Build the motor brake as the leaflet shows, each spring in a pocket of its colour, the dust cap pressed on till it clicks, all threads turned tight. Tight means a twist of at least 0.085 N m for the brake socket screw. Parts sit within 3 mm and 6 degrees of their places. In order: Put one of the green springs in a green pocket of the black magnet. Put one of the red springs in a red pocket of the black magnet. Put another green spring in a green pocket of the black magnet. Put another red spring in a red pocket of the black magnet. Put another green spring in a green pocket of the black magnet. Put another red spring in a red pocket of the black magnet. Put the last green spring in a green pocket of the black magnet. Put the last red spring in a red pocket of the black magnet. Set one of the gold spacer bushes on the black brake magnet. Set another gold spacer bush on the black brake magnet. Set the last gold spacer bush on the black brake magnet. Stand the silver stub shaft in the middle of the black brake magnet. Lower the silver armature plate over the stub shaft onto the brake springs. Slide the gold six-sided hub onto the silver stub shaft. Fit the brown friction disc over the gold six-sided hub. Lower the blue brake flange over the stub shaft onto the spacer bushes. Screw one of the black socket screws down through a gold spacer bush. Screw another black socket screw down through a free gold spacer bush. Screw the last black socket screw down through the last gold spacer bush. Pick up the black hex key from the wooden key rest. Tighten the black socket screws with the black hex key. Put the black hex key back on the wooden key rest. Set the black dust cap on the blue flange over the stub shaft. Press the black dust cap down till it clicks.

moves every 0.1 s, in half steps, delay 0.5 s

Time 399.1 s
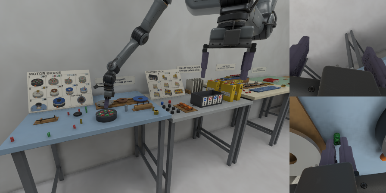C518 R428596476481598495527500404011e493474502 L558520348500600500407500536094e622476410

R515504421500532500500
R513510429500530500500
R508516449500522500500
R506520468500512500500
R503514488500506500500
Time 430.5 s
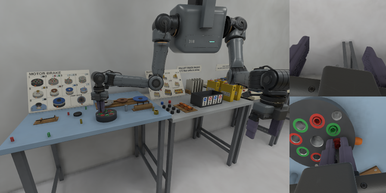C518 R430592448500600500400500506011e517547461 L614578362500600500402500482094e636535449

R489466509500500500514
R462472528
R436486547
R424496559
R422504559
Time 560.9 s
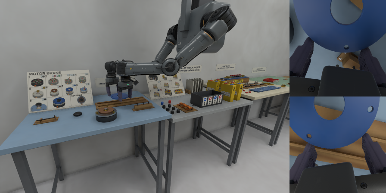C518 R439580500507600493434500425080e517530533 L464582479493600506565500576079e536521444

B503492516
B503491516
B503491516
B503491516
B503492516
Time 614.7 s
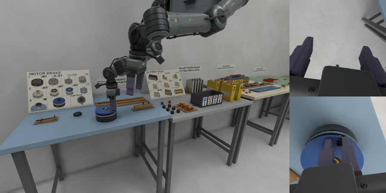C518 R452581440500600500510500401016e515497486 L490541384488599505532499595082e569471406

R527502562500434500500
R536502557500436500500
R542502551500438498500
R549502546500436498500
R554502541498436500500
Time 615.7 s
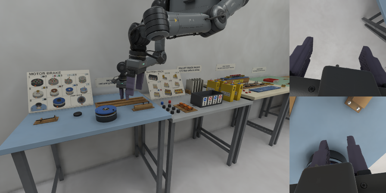C518 R468578472500600501596500472032e532510529 L490540384488599505532499595082e569471405

R566508518500446498500
R545514511500462500500
R527516507500478500500
R512510503
R502502500500498500500
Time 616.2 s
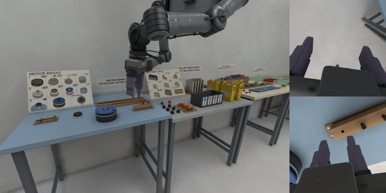C518 R488579480500600500595500533032e544507547 L490541384489599505532499595082e569471405

R498500500
hold
R500508500
R498526502e516500486
R496538502498500500500e521500476
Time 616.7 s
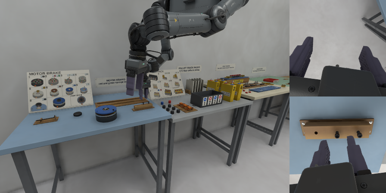C518 R497582482500600501583500556032e547505551 L490541384489599505532499595082e569471405

R500536500
R500526500
R500512500
hold
R500500502500500500474
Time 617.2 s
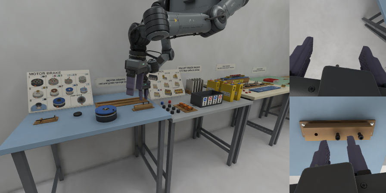C518 R497586483500600500583500556032e550505548 L490541384488599505532499595082e569471405

hold
R500500500
hold
hold
hold
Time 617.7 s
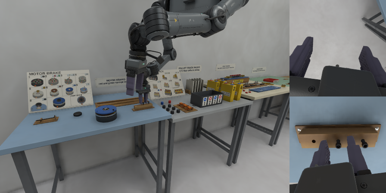C518 R497590483500600500583500556032e552505546 L490541384488599505532499595082e569471405

hold
hold
R500478500500500500497
R498454500500500500497
R498436502500500500497
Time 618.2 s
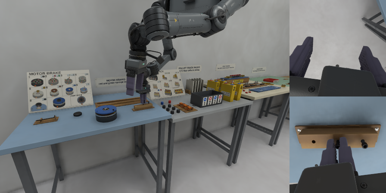C518 R497590483500600500583500556009e552505546 L490541384488599505532499595082e569471405

R496428498500498500497
R483428488500492498497
R465438476500482498497
R444462461500472500497
R433488454500466500497
R427500451500464500497
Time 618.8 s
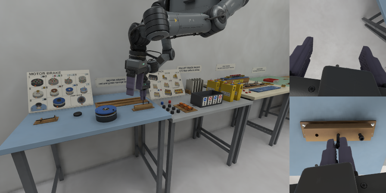C518 R496579483500600500583500556009e545505554 L490541384488599505532499595082e569471405

R427502453500464500497
R427502453500464500497
R429500451500464500497
R429500451500464500497
R427500453500464500497
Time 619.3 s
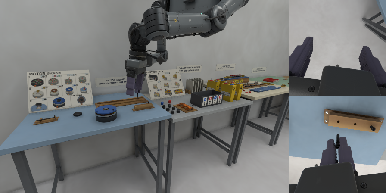C518 R483568474500600500567500574009e533509544 L490541384488599505532499595082e569471405

R427500453500464502497
R427500453498464502497
R429502453498464500497
R429502451500464500500
R427500451500464502500
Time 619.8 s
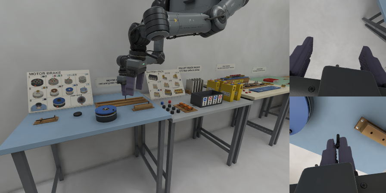C518 R463569460501600500538499593009e521510525 L490541384488599505532499595082e569471406

R427500453500464502500
R433504458500466500497
R440510461498470500500
R459520473498480500500
R479526487500490500497
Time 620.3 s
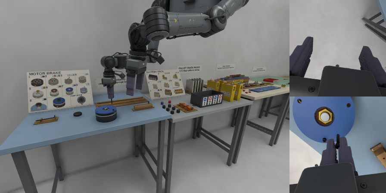C518 R443569446501600500503500600009e505505508 L490541384488599505532499595082e569471405

R494520497
hold
hold
hold
hold
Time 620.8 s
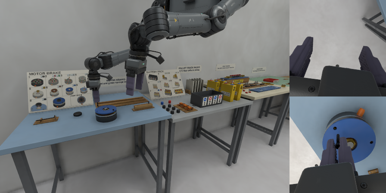C518 R428573436501600500477500597009e490495496 L489540384488599505532499595082e569471405

R500504498
R500508496
R501510494
R500510496
R500510500
R500512502
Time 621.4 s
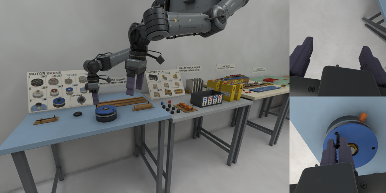C518 R427575436501600500476500597009e490495496 L490541384488599505532499595082e569471405

R500512502
R500510500
R498510500
R498510500
R500510502
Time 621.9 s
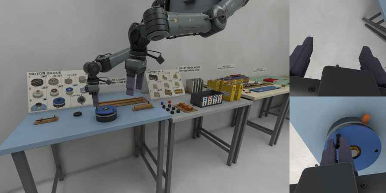C518 R427578435501600500476500597009e489493495 L490541384488599505532499595082e569471405

R500512502
R500512500
R500510500
R500510500500498502497
R500512502500498500497
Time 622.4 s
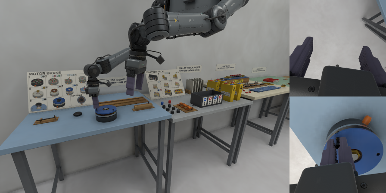C518 R427581436501600500476500597009e488492494 L490541384488599505532499595082e569471405

R500512502500500500500
R500508500
R502506500
hold
R502504500500500500497
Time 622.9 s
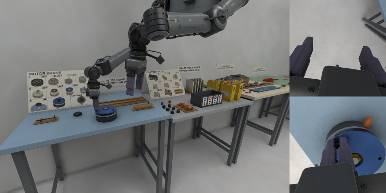C518 R427584436501600500475500597009e486491493 L490541384489599505532499595082e569471405

R502504500500500500497
R502504500500500500497
R502504500500500500497
R502504500500500500497
R502504500498500500497
R502504500498500500497
R502504500500500500500
hold
R500500500
R500500500500500500497
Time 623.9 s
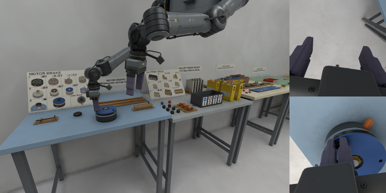C518 R427585436500600500476500597009e486491493 L490541384488599505532499595082e569471405

R500500500500500500497
R500500500500500500497
R500500500500502500500
R500502500500538500500
R500504498500582500500
R500504498500604500505
R500504498500608500500
R500504498500610502500
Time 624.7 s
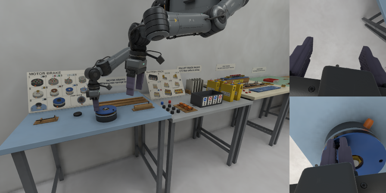C518 R427585436500600500476500597009e486490492 L490541384488599505532499595082e569471405

R500502498500610502500
R500502496498610502500
R500502496498610502500
R498502496498610500500e478470483
R498502496498610500500e481476490
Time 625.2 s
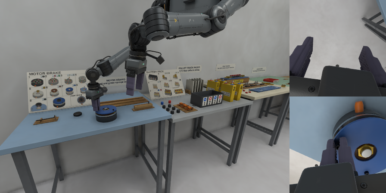C518 R427585436501600500555499584009e488487485 L490541384488599505532499595082e569471406

R498500496500610502500e489486495
R498500496500610502500e496494498
R497500496498610502500e500500500
R496500498498606500510e494496499
R496498498500572500508
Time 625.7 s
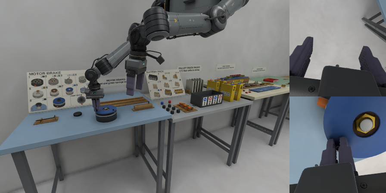C518 R427585436501600500600499494009e484479480 L490541384488599505532499595082e569471405

R496498498500528502500
R498500498500506502500
R502502500500498500500
R498500500500462500500
R498498500500416500500
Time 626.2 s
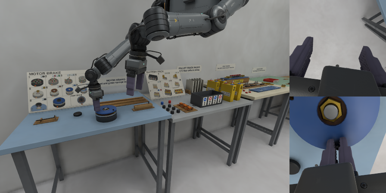C518 R428586436501600500550500413009e482478479 L490541384489599505532499595082e569472405

R500500500500392500500e526532515
R502502500500388500500
R502502502500388500500
R500500500500388500500
R500500500500388500500
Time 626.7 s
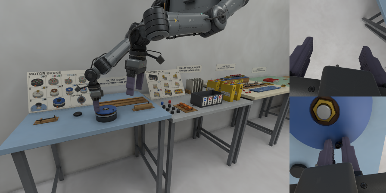C518 R427585436500600500562500421017e484479479 L490540384488599505532499595082e569471405

R500500500500388500500
R500500500500388500500
R498500500500388500500
R500500500500388500500
R500498500500388500500
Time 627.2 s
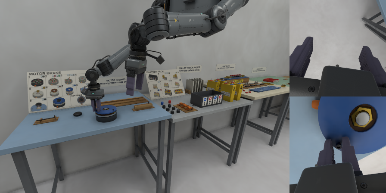C518 R427585436500600500598500518017e488488486 L490541384488599505532499595082e569471405

R500500500500390498500e472488519
R500500500500390498500
R498498500500388500500
R500500500498388498500
R500500500500390498500
